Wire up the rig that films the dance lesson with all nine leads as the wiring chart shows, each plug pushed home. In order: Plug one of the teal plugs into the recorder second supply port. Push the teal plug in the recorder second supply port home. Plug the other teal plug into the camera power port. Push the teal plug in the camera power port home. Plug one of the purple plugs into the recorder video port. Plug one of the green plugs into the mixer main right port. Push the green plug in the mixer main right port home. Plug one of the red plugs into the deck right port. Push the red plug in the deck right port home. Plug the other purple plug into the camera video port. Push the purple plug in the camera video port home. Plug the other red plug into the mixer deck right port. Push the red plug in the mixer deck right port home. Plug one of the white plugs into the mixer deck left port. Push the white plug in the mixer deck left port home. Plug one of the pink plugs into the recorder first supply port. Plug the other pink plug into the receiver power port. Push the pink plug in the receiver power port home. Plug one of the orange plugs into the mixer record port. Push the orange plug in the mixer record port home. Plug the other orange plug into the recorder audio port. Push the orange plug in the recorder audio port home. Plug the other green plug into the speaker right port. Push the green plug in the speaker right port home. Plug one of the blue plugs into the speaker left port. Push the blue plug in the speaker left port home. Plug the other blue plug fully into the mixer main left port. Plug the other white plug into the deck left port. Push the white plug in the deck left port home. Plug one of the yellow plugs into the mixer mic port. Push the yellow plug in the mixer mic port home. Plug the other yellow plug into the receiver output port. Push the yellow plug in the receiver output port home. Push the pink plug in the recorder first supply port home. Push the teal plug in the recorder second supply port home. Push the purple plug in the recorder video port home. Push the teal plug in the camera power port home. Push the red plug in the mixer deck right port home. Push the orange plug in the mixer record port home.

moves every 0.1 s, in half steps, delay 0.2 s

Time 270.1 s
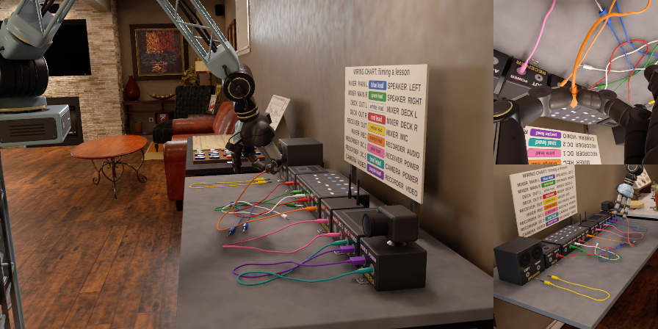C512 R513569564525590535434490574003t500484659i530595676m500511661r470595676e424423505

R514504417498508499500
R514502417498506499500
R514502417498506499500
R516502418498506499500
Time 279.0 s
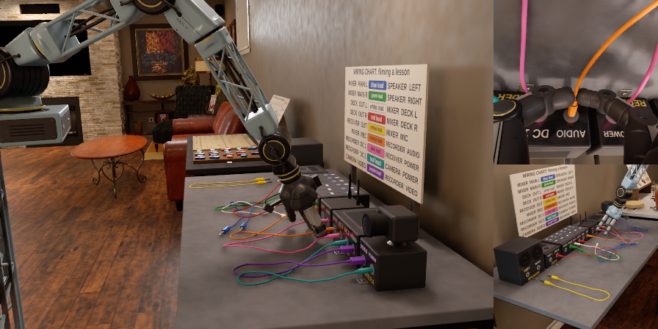C512 R545609545540591514479494598000t500486659i530625656m500510662r470625656e452452526

R525498503t500519487i500492506m500471478r500492506
R527496504t500518488i500492506m500471479r500492506
R519500504i500492506r500492506
Rt500517490i500492505m500472481r500492505
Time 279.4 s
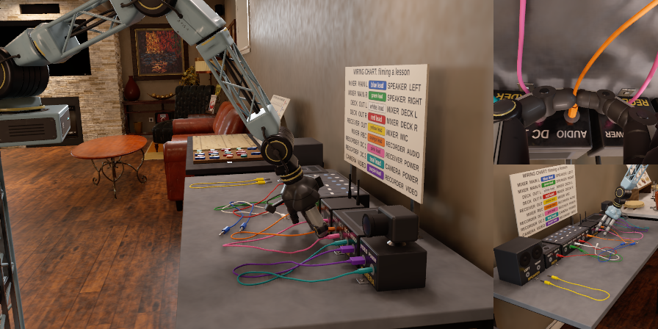C512 R547610545540591514480494598000t500489656i530617663m500508659r470617663e453453526

R520496502i500492505r500492505
R519494501i500492505r500492505
Ri500492505r500493504
Ri500492505r500493504
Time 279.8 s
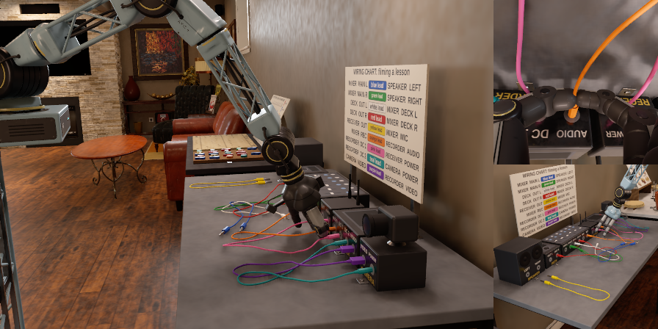C512 R547609545540591514480494598000t500489656i530607669m500508658r470608669e453453526

R519498504i500492504r500493504
hold
Rr500494503
Ri500497501
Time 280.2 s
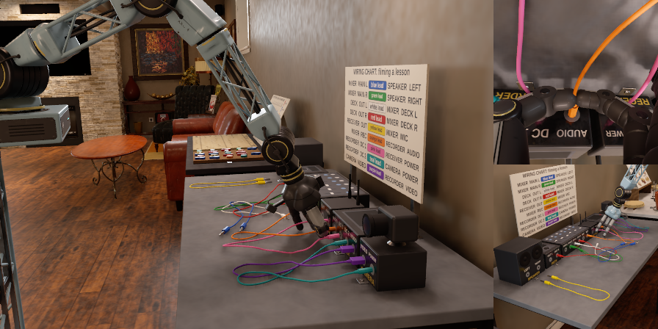C512 R547610545540591514480494598000t500489656i530598675m500508658r470600674e453453526

R518496503i500499500
R512496501t500511493i500507497m500480487r500506497
R504496501t500500499i500520489m500496497r500517491
R500496503t500492501i500522487m500509501r500525485
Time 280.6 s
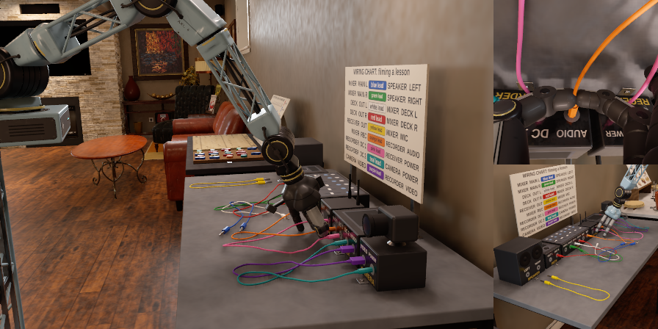C512 R547609545540590514480494598000t500489656i530595676m500508658r470595676e453453526

R499494504t500491502i500522484m500511502r500517489
R498490503t500491502m500511502r500514489
R496484502t500493501m500505501
R493476500t500496501m500501500
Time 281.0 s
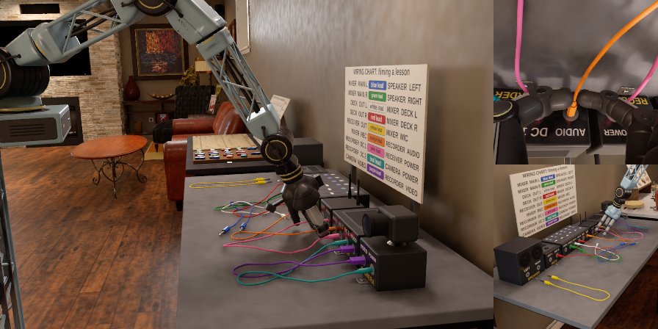C512 R547609546541590514479495598010t500482657i530619661m500516660r470618663e452451526

R486468502t500500501
R472450519500494500500t500502500
R455436544500486500500
R437442568502474501500
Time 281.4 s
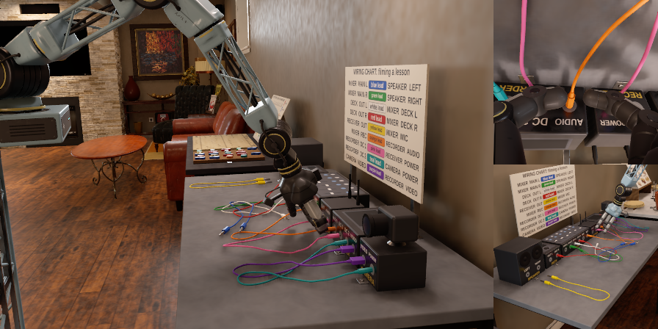C512 R544603546540590514479495598018t500478658i530624657m500519660r470624657e449444526

R423460585502464501500
R418482592503458502500
R418494596503454502500
R415500599503452502500
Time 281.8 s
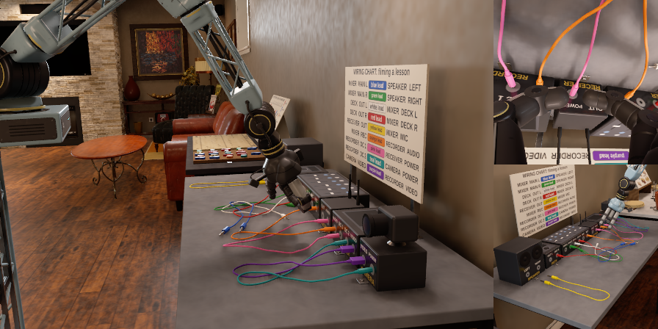C512 R530592561537590522460495591016t500480658i530625657m500519660r470624657e442434524

R415502599502452504500
R414502598504452505500e499508487
R415502597504452505500
R415502597505452503500
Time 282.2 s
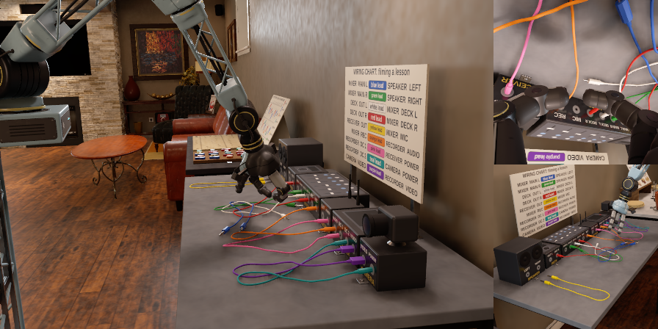C512 R512592582526591533432493573016t500480658i530625657m500519660r470624657e441433522

R417500598503452502500
R415500599502452504500
R415502599502452504500
R420510593502454504500
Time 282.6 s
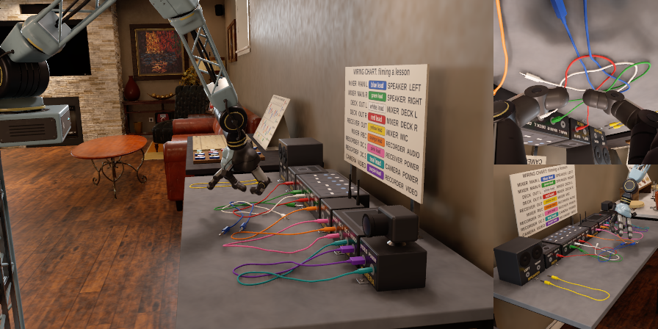C512 R494592602512590541411491545016t500480658i530625657m500519660r470624657e443435524

R426522585502460504500
R438538574500468503500
R447550561500478503500
R461550546500484503500
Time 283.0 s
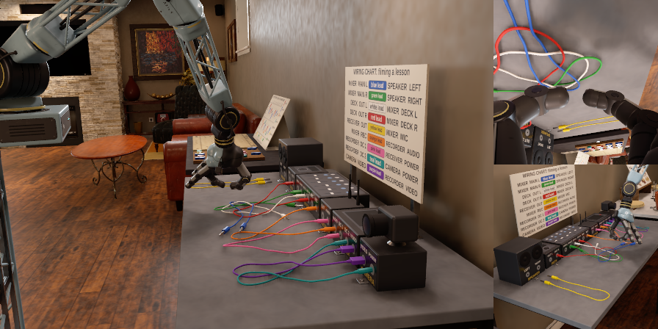C512 R477595621497590543402489515016t500480658i530625657m500519660r470624657e449441532

R471540531502490501500
R486522517500494500500
hold
hold
